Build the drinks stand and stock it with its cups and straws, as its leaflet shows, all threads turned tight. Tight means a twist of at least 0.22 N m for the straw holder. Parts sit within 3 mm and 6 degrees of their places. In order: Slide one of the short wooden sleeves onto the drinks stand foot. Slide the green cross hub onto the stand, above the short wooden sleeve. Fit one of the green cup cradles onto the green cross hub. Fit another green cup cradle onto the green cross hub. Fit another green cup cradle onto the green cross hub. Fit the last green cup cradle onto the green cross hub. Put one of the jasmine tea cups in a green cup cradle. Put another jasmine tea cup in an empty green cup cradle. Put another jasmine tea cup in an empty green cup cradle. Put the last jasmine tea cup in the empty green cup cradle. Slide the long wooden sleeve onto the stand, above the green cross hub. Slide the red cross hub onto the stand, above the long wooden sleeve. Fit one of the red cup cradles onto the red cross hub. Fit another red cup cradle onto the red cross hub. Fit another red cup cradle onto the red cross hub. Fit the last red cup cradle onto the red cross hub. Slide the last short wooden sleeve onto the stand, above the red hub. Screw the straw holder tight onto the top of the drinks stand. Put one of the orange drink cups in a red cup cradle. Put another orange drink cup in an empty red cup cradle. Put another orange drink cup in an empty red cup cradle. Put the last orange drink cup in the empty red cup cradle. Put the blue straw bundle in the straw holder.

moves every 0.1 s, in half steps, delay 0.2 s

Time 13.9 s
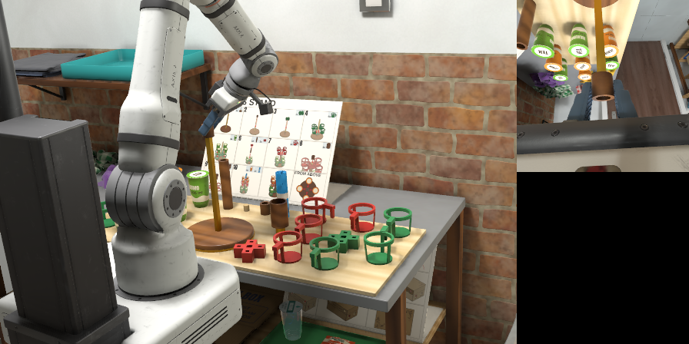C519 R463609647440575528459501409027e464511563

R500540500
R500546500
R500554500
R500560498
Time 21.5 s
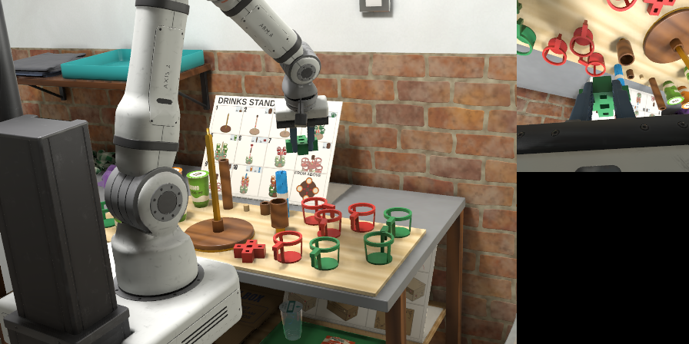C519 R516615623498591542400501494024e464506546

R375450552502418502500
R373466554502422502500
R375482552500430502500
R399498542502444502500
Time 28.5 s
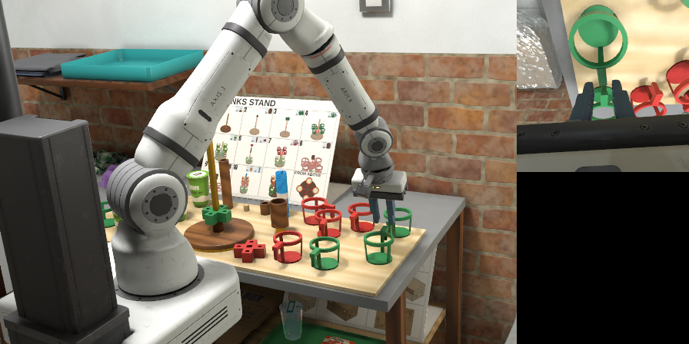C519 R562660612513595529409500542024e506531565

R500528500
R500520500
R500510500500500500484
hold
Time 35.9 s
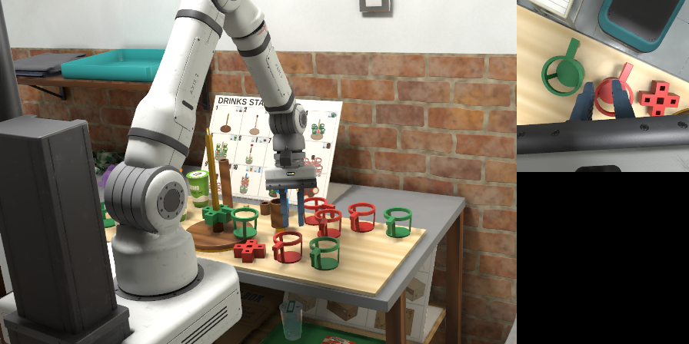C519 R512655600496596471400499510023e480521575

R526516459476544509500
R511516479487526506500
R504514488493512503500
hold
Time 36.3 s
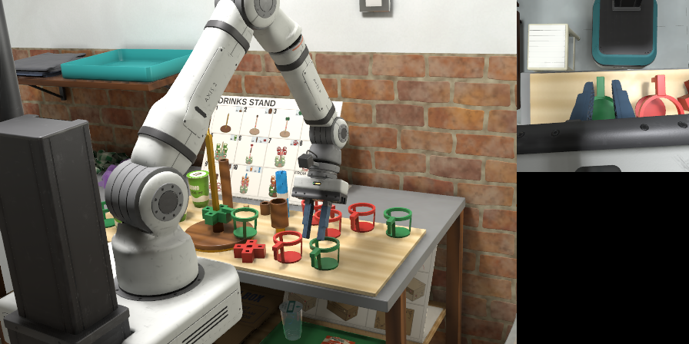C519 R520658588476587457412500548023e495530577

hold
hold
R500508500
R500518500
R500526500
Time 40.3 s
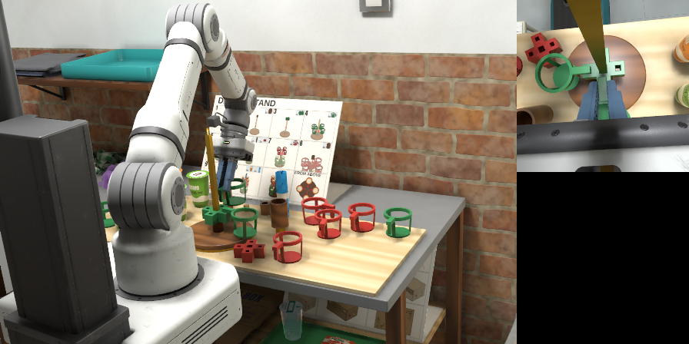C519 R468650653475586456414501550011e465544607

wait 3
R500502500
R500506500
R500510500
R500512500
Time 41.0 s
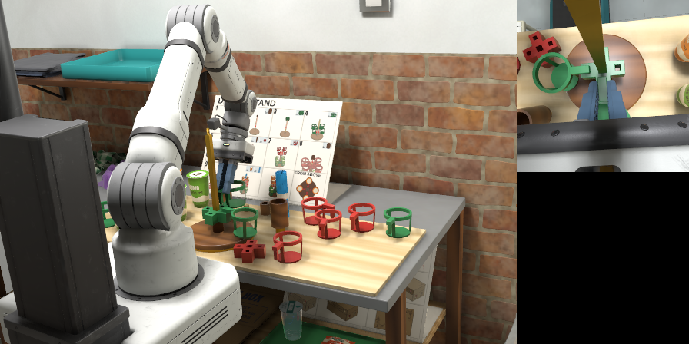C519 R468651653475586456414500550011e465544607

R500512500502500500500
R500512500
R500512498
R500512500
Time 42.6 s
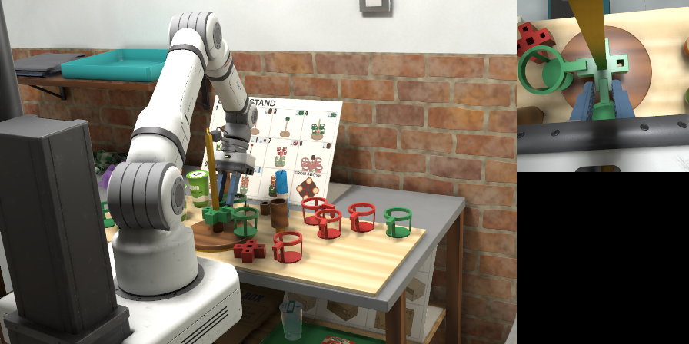C519 R468659653475586456413500550023e466548610

R500500500
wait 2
R502494502
R503486507
R502474512
R495468519
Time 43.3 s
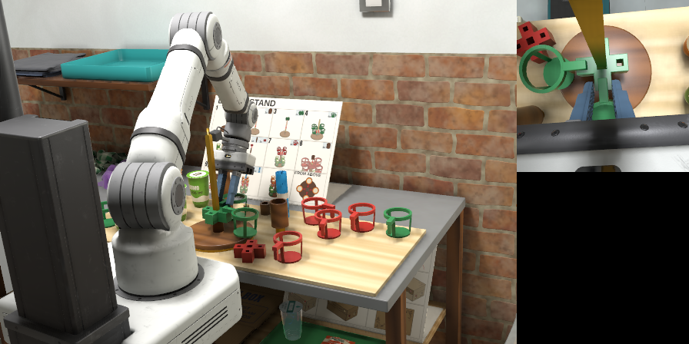C519 R469658653475586456413500550023e466548610

R468460528
R432458532
R398462533
R380472531
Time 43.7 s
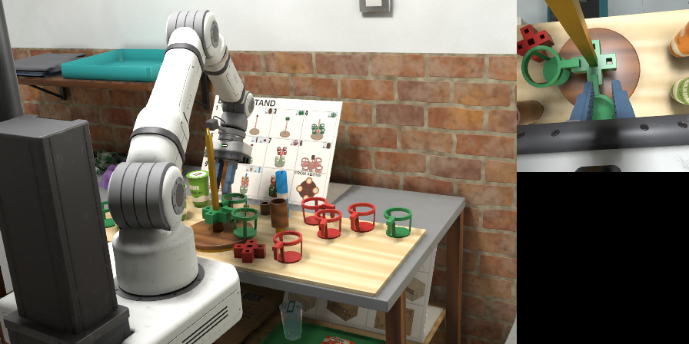C519 R465651658475586456413500550023e465547609

R371480525
R368484521
R364484514
R365484510
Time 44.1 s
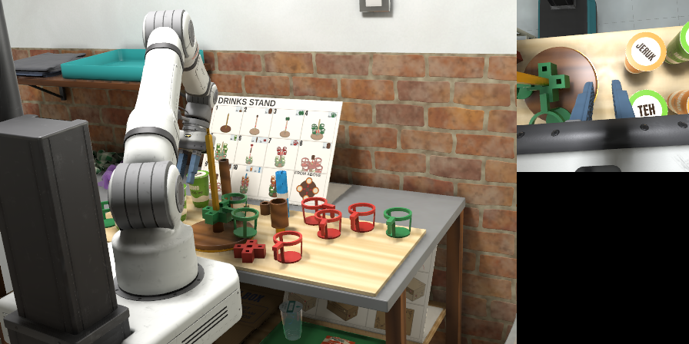C519 R440646664475586456413500549023e452546611

R366484506
R366488502
R366496502
R372510505
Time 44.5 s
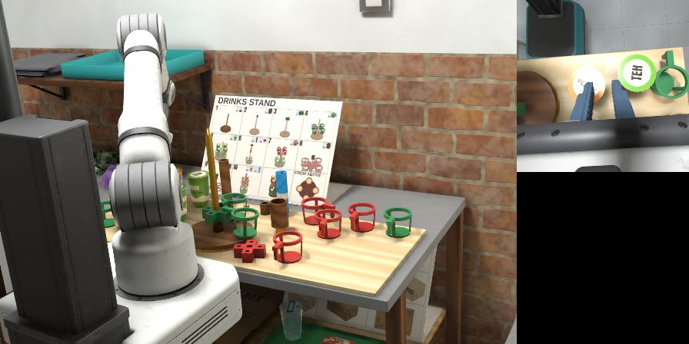C519 R413643666475586456413500549023e438547611

R387534511
R406552518
R435562519
R459562516
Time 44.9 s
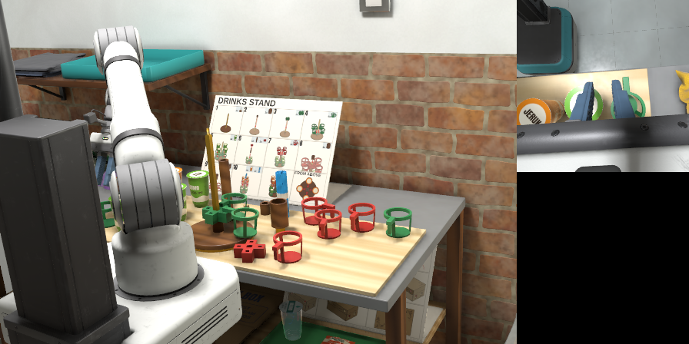C519 R388646667475586456413500549023e425553612

R482550510
R493534503
R500516500
R500506500500500500500
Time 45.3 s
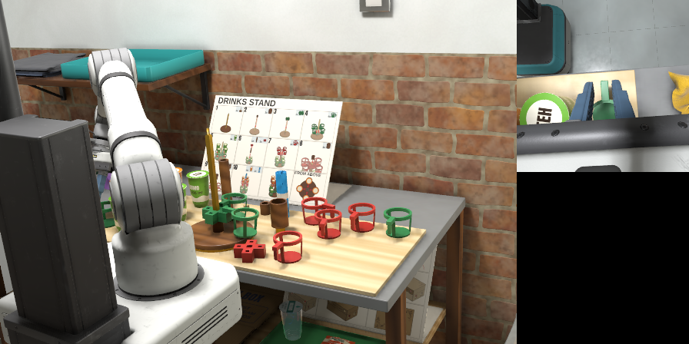C519 R380658670475586456413500550023e419565617

hold
R500498500
hold
hold
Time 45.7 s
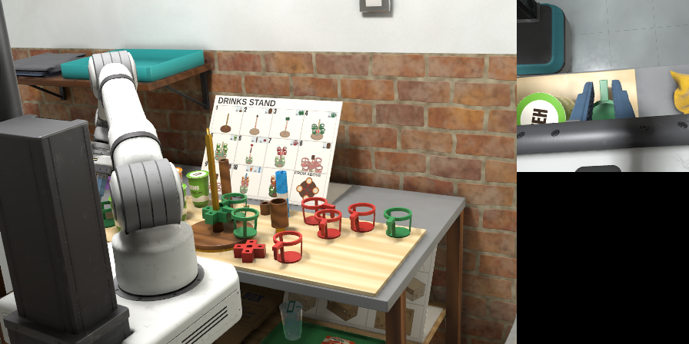C519 R380659670475586456413500550023e419566617

hold
R500498500
hold
hold
hold
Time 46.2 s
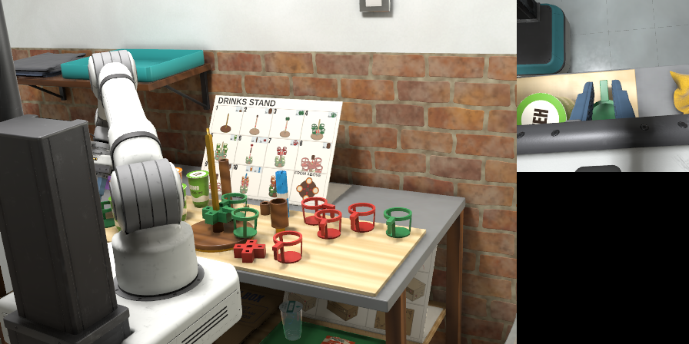C519 R380659670475586456413500550023e419566617

R500508500
R500516500
R500528500
R500530502
R502524500
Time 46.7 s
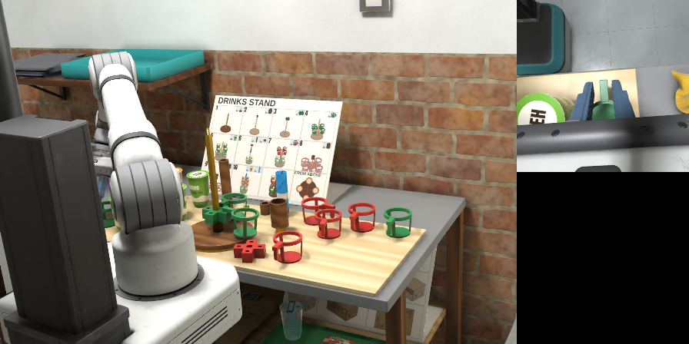C519 R380661670475586456413500550023e419567617

R502514500500500500485
hold
R500502500
hold
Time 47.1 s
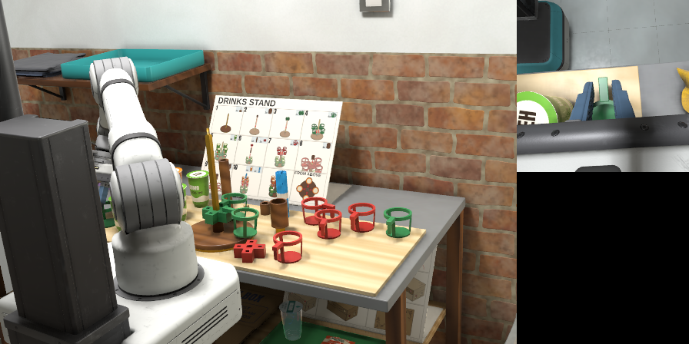C519 R380665670475586456413500549023e419570619

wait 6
R500502500
hold
hold
R500494500
R500482500
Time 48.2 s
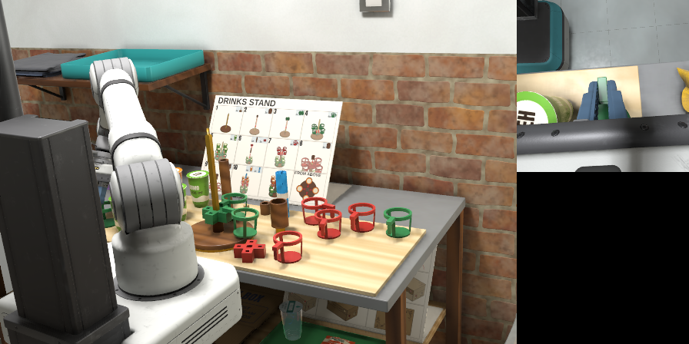C519 R380665671475586456413500550011e419570619

R500448498
R502414498
R506384499
R510370498
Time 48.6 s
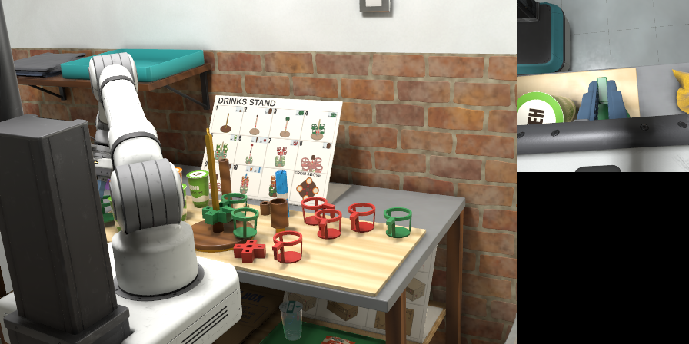C519 R380659670475586456413500550011e419567618

R521362495
R531364493
R548376489498494500500
R567396484498482500500
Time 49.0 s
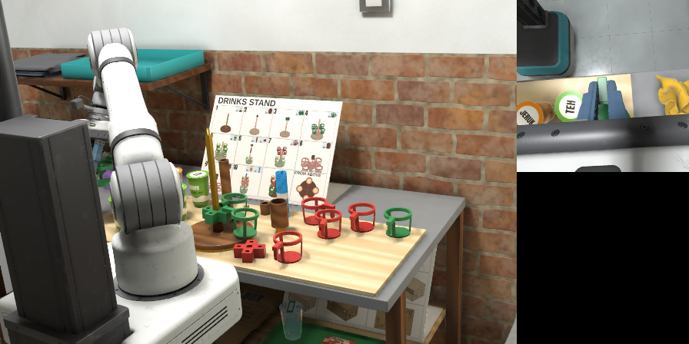C519 R383632670475586456413500550011e422554612

R591432475498460500500
R608466468498438500500
R616500465500420500500
R618524465500410498500
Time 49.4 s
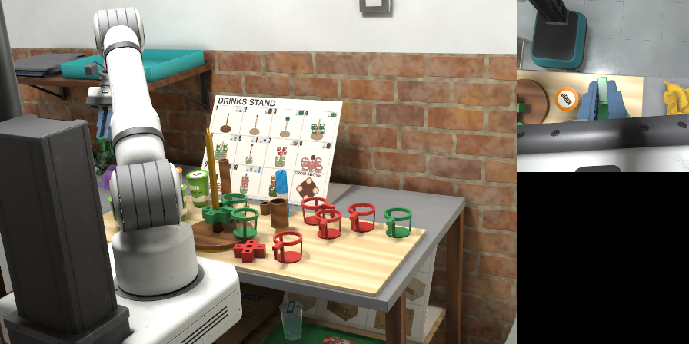C519 R399614666483586452405500533011e428543606

R621546463500406498500
R620562465500410498500
R620572467500416498500
R620576471500424498500
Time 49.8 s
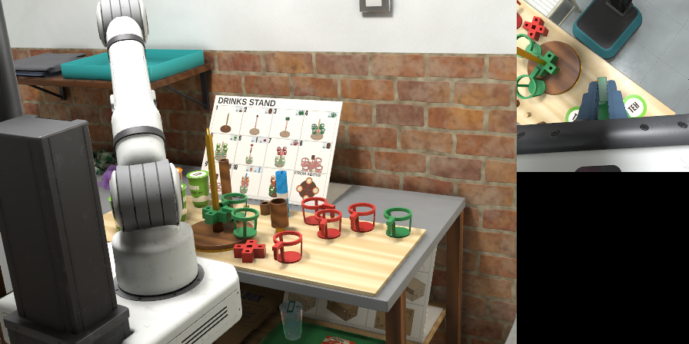C519 R423620658514586451404500472011e431538602

R615584473500432500500
R607590475500438500500
R584586482500448500500
R556576488502460500500
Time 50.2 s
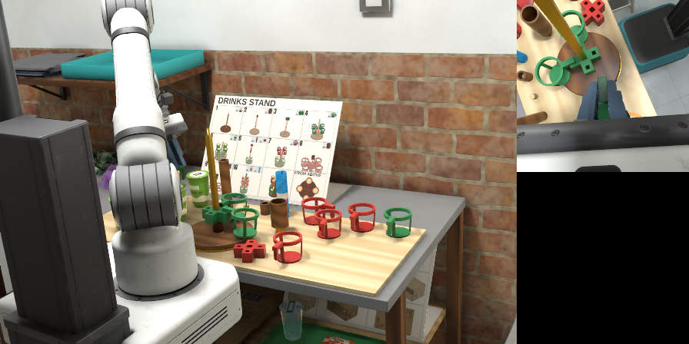C519 R447635652536586464429500429011e435532598

R531558493502476500500
R515540496500488500500
R502520498
hold
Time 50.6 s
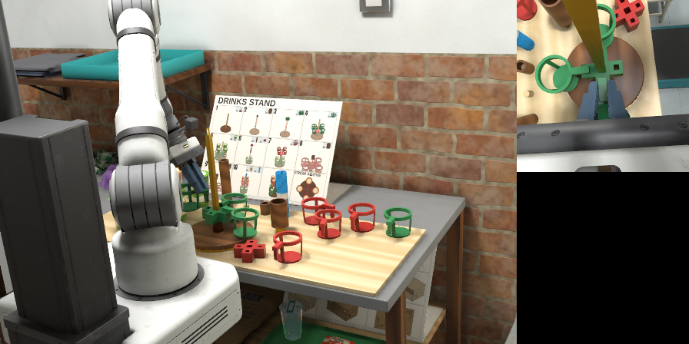C519 R457649650544586474448501414011e438533599

hold
R500500500
hold
R500502500
R500506500
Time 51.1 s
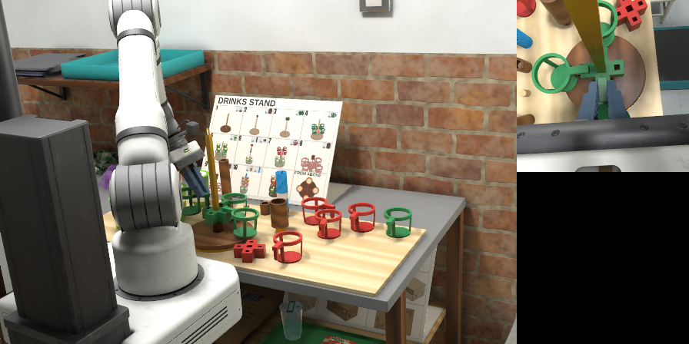C519 R457651650544586474449501414011e438534600

R500510500
R502512500502498500500
R502510500
R500510498
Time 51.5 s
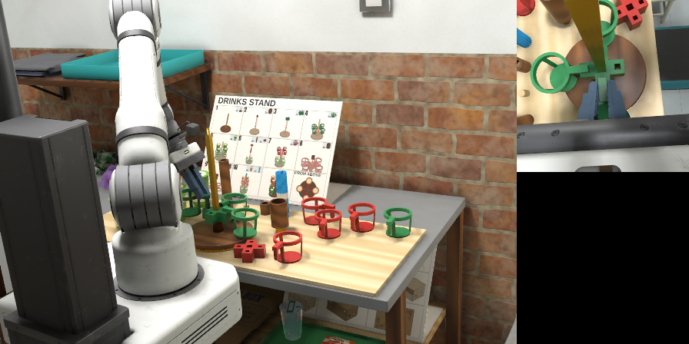C519 R457652650544586474449500414011e438535601

R500512500
R500514500
R500512500
R500512498
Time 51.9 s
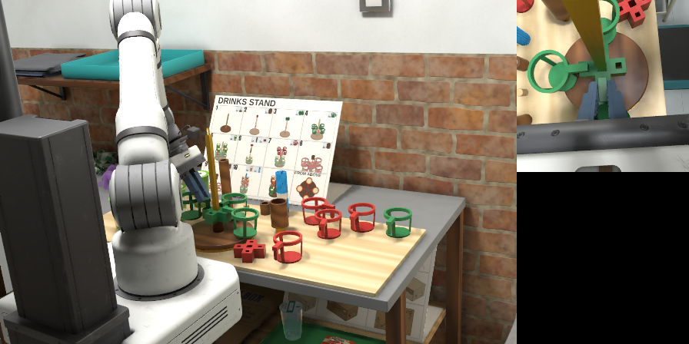C519 R457654650544586476450501414011e438536602

R500512498
R500510500
R500508500
R500506500500500500512
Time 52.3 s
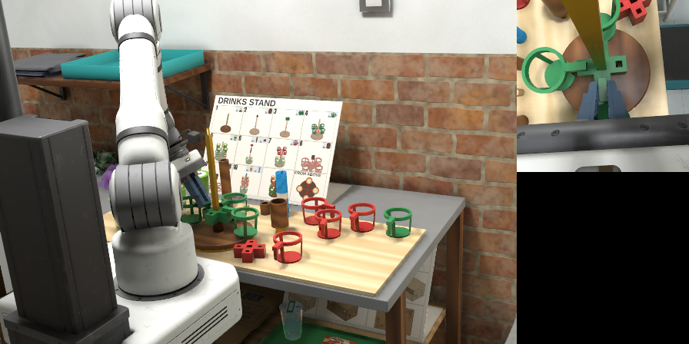C519 R457657650544586475450501413011e438537603

R500504500
R500502500
hold
hold
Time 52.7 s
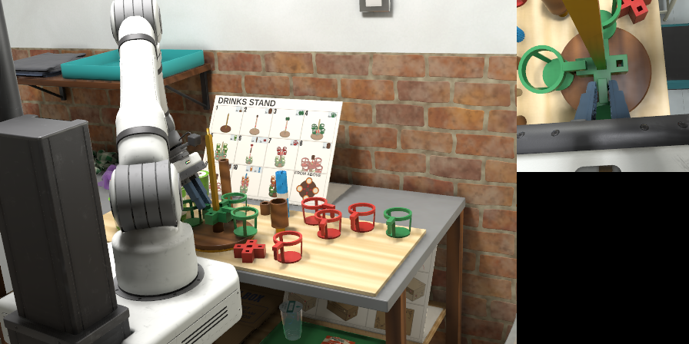C519 R457658650544586475450501413020e438538604

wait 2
R496492501
R493484505
R489470508500504500500
R492458513500512500500
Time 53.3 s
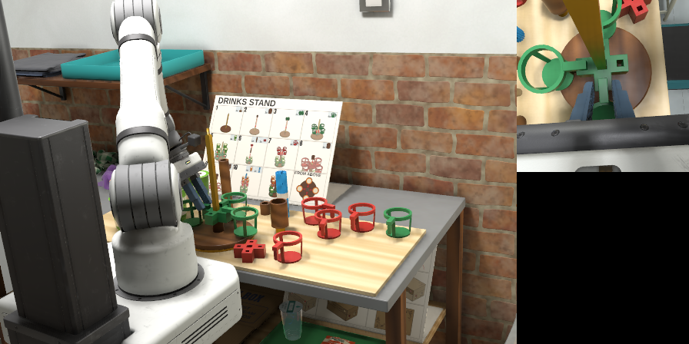C519 R457658650544586475450501413023e438538604

R510446518503540505500
R533440521507570507500
R559446523511590510500
R578454522515598510500
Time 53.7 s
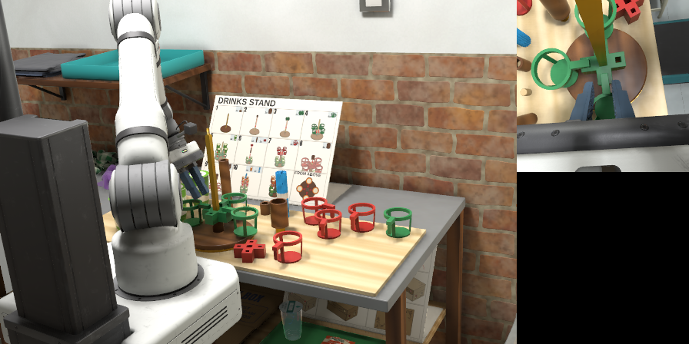C519 R456650653540587471440501420023e439536602

R588464519517600509500
R594470518518602505500
R595480516518602501500
R593484514519602497500
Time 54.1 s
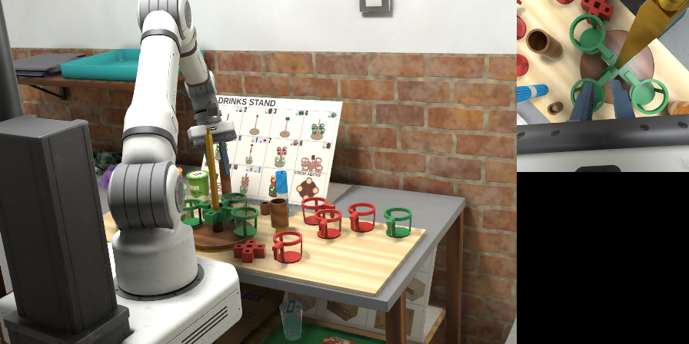C519 R471640657511592463403501475023e455536602

R590486509519602495500
R588488507518604490500
R587492503514604488500
R585494501512604486500
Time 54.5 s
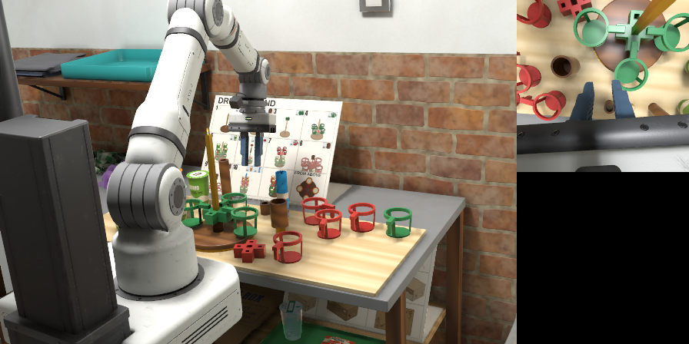C519 R490637660488596476411500546023e470535598

R582498492509604483500
R581498488507602481500
R580500482503600480500
R578504477499600480500
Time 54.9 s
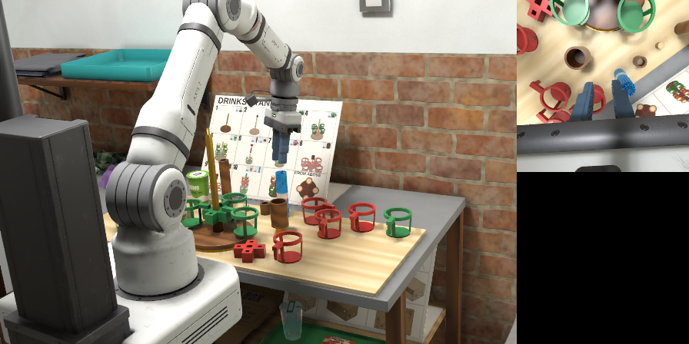C519 R507636660487599495465500594023e478532591

R579508469495600481500
R578508463492600483500
R581510456490598484500
R582514450486598484500
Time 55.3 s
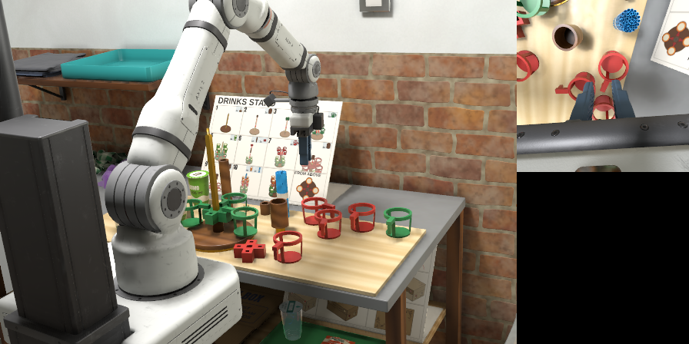C519 R523636655499600500535500594023e482530587

R585520444484598487500
R586522438483600489500
R589528430483600493500
R588534428482598497500
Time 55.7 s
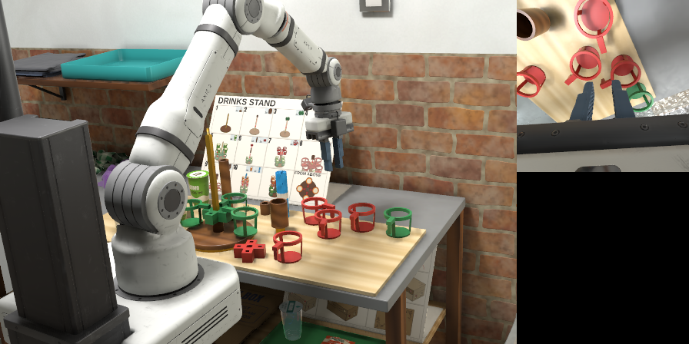C519 R540639645506599489587500550023e489534587

R581544429482594499500
R575552434484588502500
R556556448488568502500
R538556463491544503500
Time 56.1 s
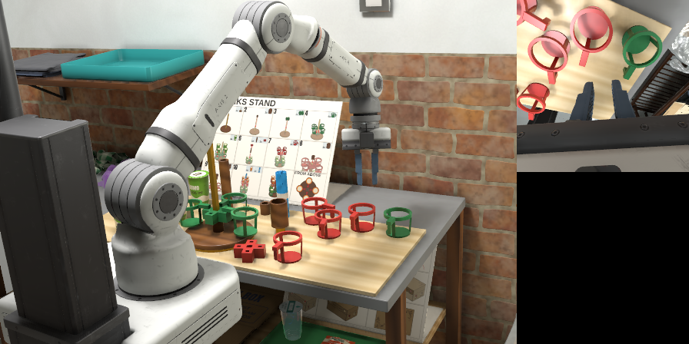C519 R558646631495597476599501483023e503545587

R519546481496520501500
R509536491
R505520497
hold
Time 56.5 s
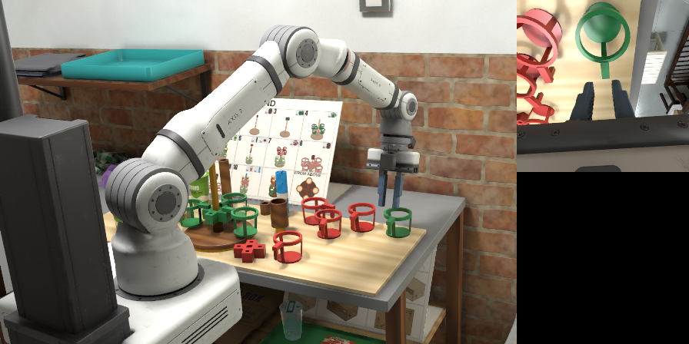C519 R567657623484595473586500450023e514557586

R500498500
hold
hold
hold
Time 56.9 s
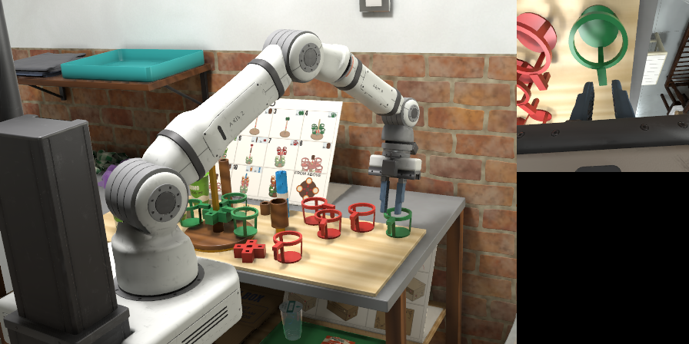C519 R567660622484595473586500450023e515558586

R500508500
R500516500
R500524500
R500526500
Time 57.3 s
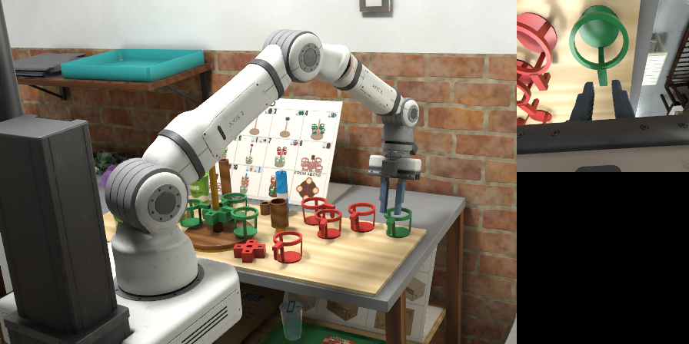C519 R567661623485595473586500450023e515558586

R500522500
R500512500500500500485
R500504500
hold
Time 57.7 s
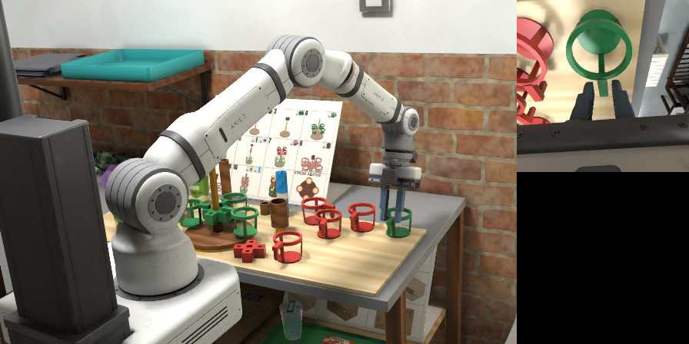C519 R567665623484595473586500450023e516561587

hold
hold
hold
R500494500
R500482500
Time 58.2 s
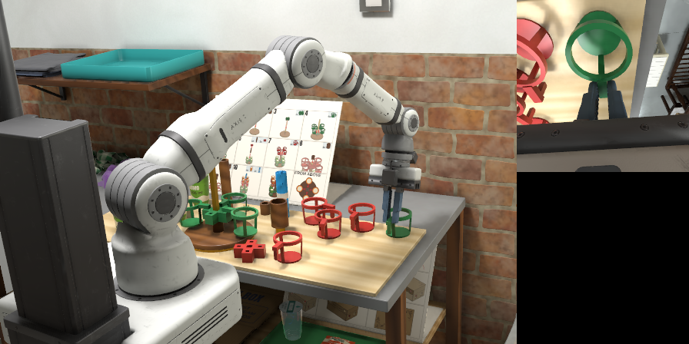C519 R567666623484595473586500450011e516561587

R496460497
R489438492
R469420477500490500500
R449414464500476500500
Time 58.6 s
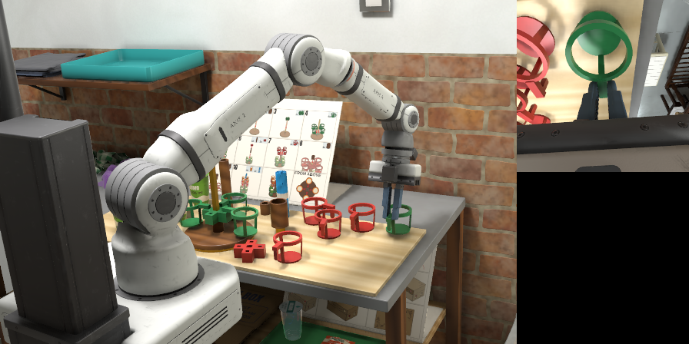C519 R567662623484595473586500450011e515559587

R428424453500456500500
R415442447500440500500
R407460444498426500500
R403472447498420500500
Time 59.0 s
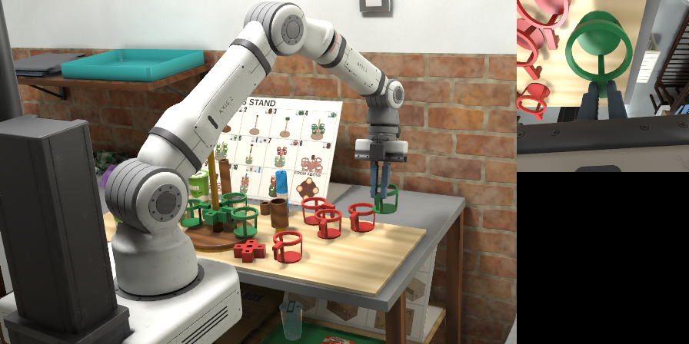C519 R558646616489595472593500464011e505541581

R398480454498414502500
R396486464500408502500
R395490474500404502500
R393494484500402500500
